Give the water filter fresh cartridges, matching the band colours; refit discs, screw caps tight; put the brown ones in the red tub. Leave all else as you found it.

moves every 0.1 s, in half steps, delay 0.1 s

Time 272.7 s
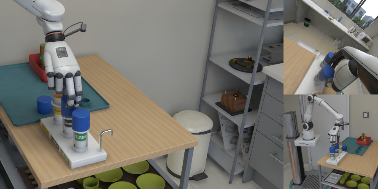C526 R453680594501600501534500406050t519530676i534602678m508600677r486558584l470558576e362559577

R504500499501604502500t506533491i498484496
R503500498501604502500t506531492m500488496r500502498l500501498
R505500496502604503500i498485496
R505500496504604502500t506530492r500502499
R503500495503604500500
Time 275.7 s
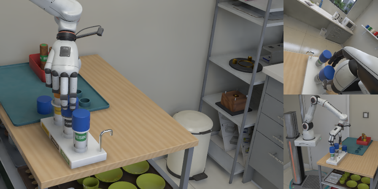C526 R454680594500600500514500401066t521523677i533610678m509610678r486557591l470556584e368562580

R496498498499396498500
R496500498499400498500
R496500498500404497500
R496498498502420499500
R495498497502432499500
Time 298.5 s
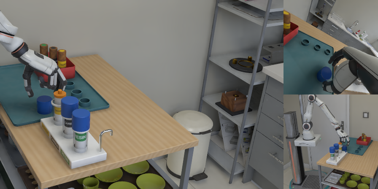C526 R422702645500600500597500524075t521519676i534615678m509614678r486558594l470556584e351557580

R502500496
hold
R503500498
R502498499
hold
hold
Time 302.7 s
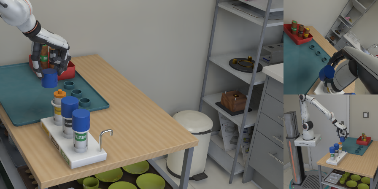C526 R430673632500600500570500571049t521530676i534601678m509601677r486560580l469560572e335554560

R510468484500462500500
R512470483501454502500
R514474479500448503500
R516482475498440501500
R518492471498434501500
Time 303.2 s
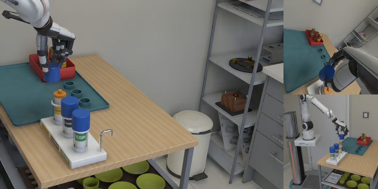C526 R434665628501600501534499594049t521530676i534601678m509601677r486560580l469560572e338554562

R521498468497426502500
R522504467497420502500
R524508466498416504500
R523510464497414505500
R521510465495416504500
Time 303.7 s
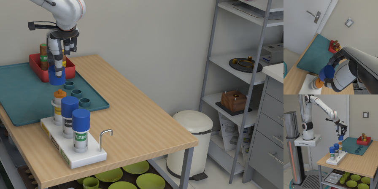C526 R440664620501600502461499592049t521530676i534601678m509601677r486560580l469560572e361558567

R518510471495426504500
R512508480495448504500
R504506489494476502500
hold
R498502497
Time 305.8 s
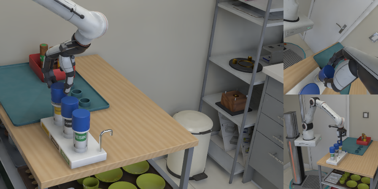C526 R442679615499600500423500564050t521530676i534601678m509600677r486561579l469560572e382567574

hold
R496498495500538500500
R496500495500578500500i498483496
R495500497502596499500m499486496
R495500497500602497500
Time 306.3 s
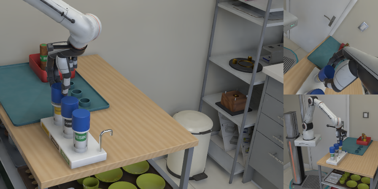C526 R442679615498600499452500588050t520530676i534601678m509600677r486561579l469560572e377565571

R495500497502606496500
R492500496502604496500
R493500498500594497500
R493500498499584496500
R493500498499574496500
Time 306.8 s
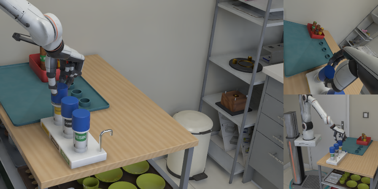C526 R442679614498600500543500590049t520530676i534601678m508600678r486561579l469560572e353556565

R492500499500560497500
R492500499499548498500
R493500501497538500500
R493500501499530498500t506530492i498483496
R494500499499524498500
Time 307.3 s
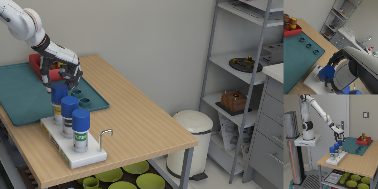C526 R442679614499600501581500559049t520530676i534601678m508601678r486561579l469560572e339554562

R494500499498522501500
R494500499498520501500
R494502499498518501500t505532492i498482496m500485495
R494500499498518501500
R494500499498518501500
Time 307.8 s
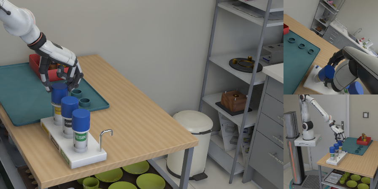C526 R442679614500600501591500542049t521531676i534602678m508601678r486561579l469560572e337554561

R494500499500518500500
R494500499500520500500
R494500499498522501500
R496500501498528501500
R496500501498536501500
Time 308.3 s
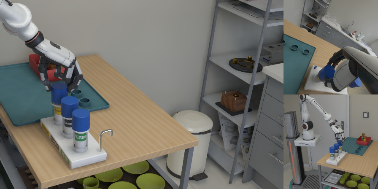C526 R442679614500600501597500523049t521531676i534602678m508601678r486561579l469560572e336554561

R496500501498548501500t505530492
R497500502498556501500
R497500502500570500500
R497500502500582500500
R498500504498592501500
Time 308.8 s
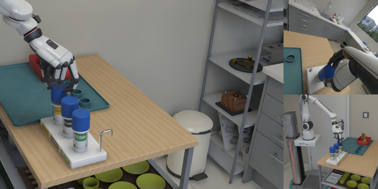C526 R441679614501600501595500469049t522531676i534602678m508601678r486561579l469560572e341554565

R500500503500600503500
R500500503500604503500
R500500503500604503500
R500500503501606504500
R501500502501604504500
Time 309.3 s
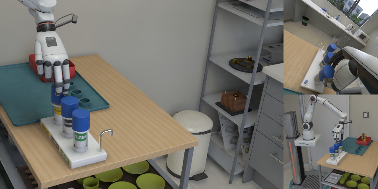C526 R441679615502600500528499404049t522531676i534602678m508601678r486561579l469560572e359560583

R501500502502602503500
R501500502501604502500t502531492
R502502499501606502500
R502502499504606502500
R500502497506604501500
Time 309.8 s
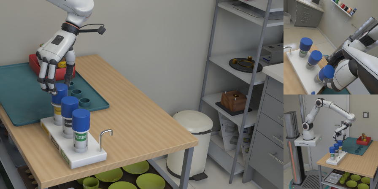C526 R442679615501600498434499425049t522531676i534602678m508601678r486561579l469560572e379571592

R500502497504604499500
R500500497503600500500
R499500496506596501500
R499500496504572499500
R499500496504534499500
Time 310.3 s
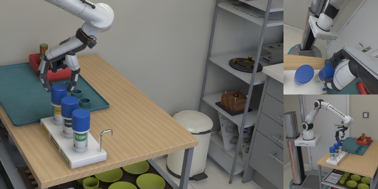C526 R442679615499600498400499508049t521530676i534601678m508600677r486561579l469560572e388574583

hold
hold
Rt503525494i498487497m500489496
R498500497500498497500t501508499i499495499m500496499
Rt500499500i500501500m500501500
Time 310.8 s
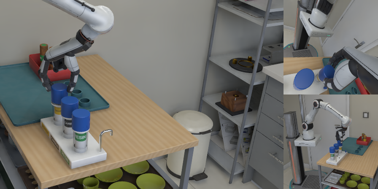C526 R442679615499600500401499516050t521530676i534601678m508601677r486561579l469560572e388573581

R499500498500492500500t500499500i500501500m500501500
R500500497500460500500t500499500i500502500m500502500
R499500498499426498500t500499500i500502500m500502500
R497498500499408498500t500495500i500505500m500505500r500499502l500499502
R498496501497398500500t500493500i500507500m501508500r500496504l500500504
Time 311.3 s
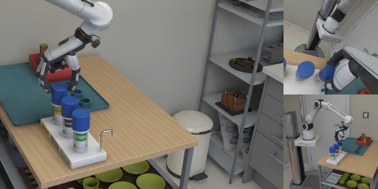C526 R442680615500600501402500478056t521527677i534605678m508604678r486561579l469560572e388574585

R497496500497394500500t500495500i500505500m501506500r500497509l500498505
R497496500496394498500t500499500r500499506l502497508
R497496500496394498500r500500504
R497496500496394498500r500500503l500500504
R497496500496394498500r500500503l500500503
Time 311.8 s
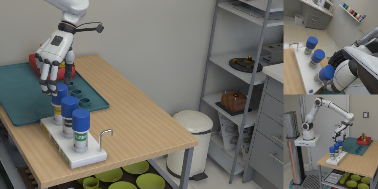C526 R442679615500600501467501406067t521522677i534610678m509611678r486557588l470556581e376569591

R499496498499396498500r500500503
R499496498499396498500r500500503
R498496497498396497500r500500503l501499501
R498496497498396497500
R498496497500396497500
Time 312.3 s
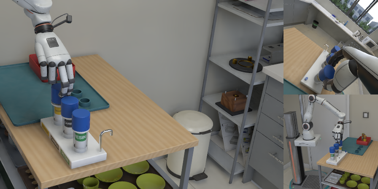C526 R442680615499600500563500422067t521522677i534610678m509611678r486557593l470556584e356558580

R498498497502402499500
R498498497500408497500
R498498497500420497500
R498498497502436499500
R499496498502454499500
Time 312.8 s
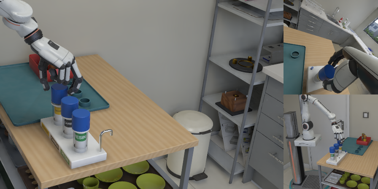C526 R441680614499600499600501497067t521522677i534610678m509611678r486557593l470555585e340554564

R500496497503478498500
hold
hold
hold
hold
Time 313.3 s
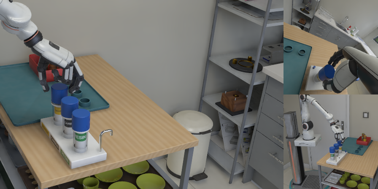C526 R441680614500600500599500512067t521522677i534610678m509611678r486557593l470555585e337554562

hold
R500498500
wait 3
Rt500505500i500495500m500495500
Rt500511500i500489500m500490500
R502500499500502500500t500512500i500489500m500488500
R500500500500506500500t501508499i499497499m500497499r500500499l500500499
R499500498500526500500t502520496i499493498m499494497r500500496l500501497
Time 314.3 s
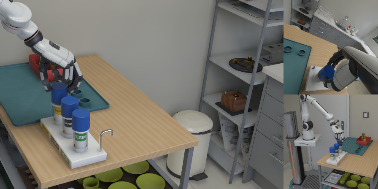C526 R442679614500600501599500511053t521529677i534603678m509602678r486557593l470555585e337554562

R499500498500550500500t504533491i498486496m499488495l501501496
R501498502500568500500t503533490i498484496m499486495r500500496l501501496
R502498503500582500500t503535490i498480496m500483495r500500496l501501496
R504498502500594500500r500500496
R504498502498602501500i498481496m500485496r500501496l501501497
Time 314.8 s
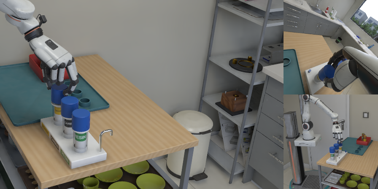C526 R441680614501600501589500453050t521531676i534603678m508602677r486557587l470557579e344555567

R504498502500604503500t504536490r500501496l500501497
R504498502500606503500
R503498500500604503500i498483496r499501496l500501497
R503500500500604503500t506535491i498484497m500486496l500501497
R504500499501604502500
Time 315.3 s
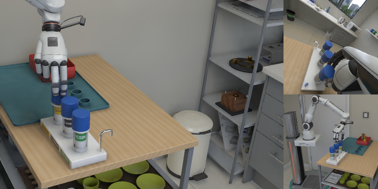C526 R441680615501600500508500400050t519531676i534602678m508601677r486558582l469558574e364562586

R504500499501604502500t506533491m500487496r500502498
R503500498501604502500
R503500498504606502500t506531492i498485496m500487496r500502499
R503500495506604501500
R503500495504606499500m500488496
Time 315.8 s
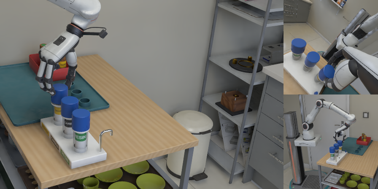C526 R442680615500600498420499440050t520531676i534602678m508601677r486560580l469559573e383573591

R503500495503600500500
R502498493504594499500t506534491i497483496m500486496
R501498494504570499500t506535490
R501498494504530499500t506536490i497482496m500485496
Rt507536490
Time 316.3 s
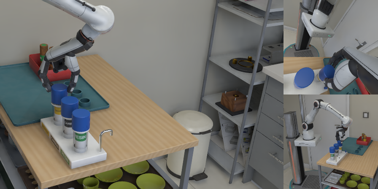C526 R442680615499600498401499516050t520531676i533602678m508602677r486560580l469559573e388574582

R499498496503500498500
hold
Rt506534490
Rt503517497i499492499m500493498
Rt500499500i500501500m500500501
R499498496500498500500m500501500
Rt500499500i500501500m500502500
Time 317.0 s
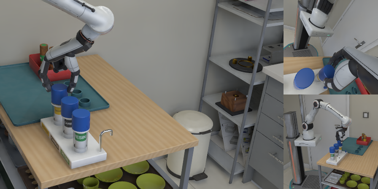C526 R442680615499600500401499516052t520530677i533603678m508602678r486560580l469559573e388573581

R500500497500474497500t501499500i500502500m500502499
R499498498500438497500t501497500i500503500m500503500
R498498501499414498500t501493500i500507500m501507500r500497504l501498505
R498498501497402500500t501494500i500505500r500497509l500498504
R498498501497396500500t501497500i500502500m501503500r500497509l501496505
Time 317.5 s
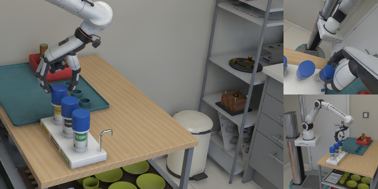C526 R442680615500600500403501476061t521526677i533608678m508607678r486560580l469558574e387574586

R498498501497396500500r500499504l501499506
R497496500497396500500m500499500r500500503l501499505
R497496500497394500500r500500503l500501504
R497496500496396498500l500500503
R497498500496396498500r500500503
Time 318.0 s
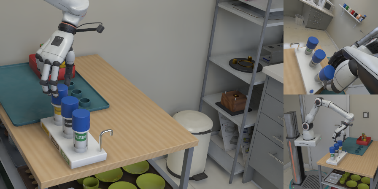C526 R442680615500600501468501405067t521522677i533610678m509611678r486557590l470556582e375568591

R497498500499394498500r500500503
R496496498499394498500
R498496497499396498500
R499498498499396498500
R498498497500400497500
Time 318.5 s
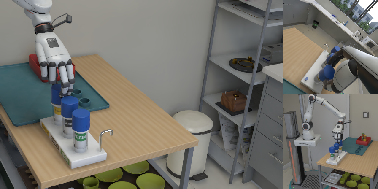C526 R442680614499600500563500422067t521522677i533610678m509610678r486557594l470556584e354558578

R496498498502406499500
R496498498502414499500
R498498497502426499500
R498498497502442499500
R500498497502468496500
